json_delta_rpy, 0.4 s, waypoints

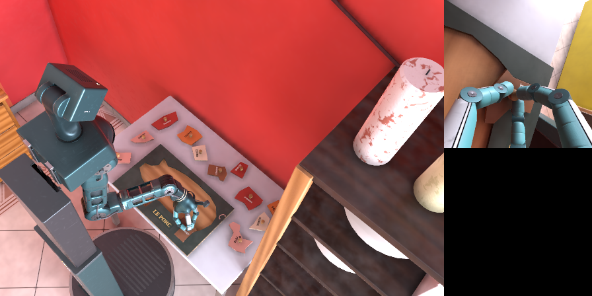R 259 -210 41, -31 -48 -82, -95 11 29, 11, tips 0 -17 153, 6 3 147, -15 9 153. Base. Camera -202 -645 1736, 42 30 -86, 68 -73 8

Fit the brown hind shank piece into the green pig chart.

{"arm": {"position": {"x": 8.0, "y": -1.8, "z": 22.4}, "rotation": {"roll": 0.0, "pitch": 0.0, "yaw": 0.5}, "grip": 0.22, "thumb": {"thumb_x": 0.0, "thumb_y": -12.0, "thumb_z": 0.3}, "index": {"index_x": 15.3, "index_y": 8.8, "index_z": 4.0}, "middle": {"middle_x": -9.5, "middle_y": 5.3, "middle_z": 0.2}}, "base": {"forward": -0.2, "left": 0.0, "turn_left": 0.0}}
